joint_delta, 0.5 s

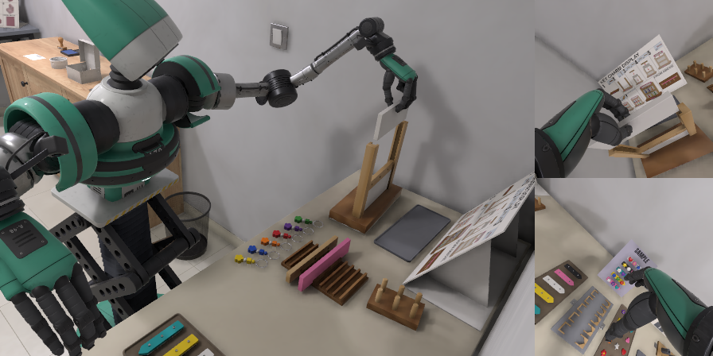R joints 10 75 39 115 80 -98 15, 415 -435 316, 0 0 -100, 100 0 0, 96, tips 15 -12 123, 21 106 124, 4 106 125, -13 107 122, -28 104 102. L joints 77 62 -21 77 68 -93 -6, 558 484 351, 8 -1 -100, -99 10 -8, 7, tips 15 -34 124, 23 -56 125, 6 -57 125, -10 -43 56, -22 -42 51. Torso joints 228. Base. Camera 793 -609 738, -42 74 -52, 85 53 6

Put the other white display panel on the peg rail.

L460514513520512523513493t502478491i499510496m499510495r500500500l501501500 B500500500
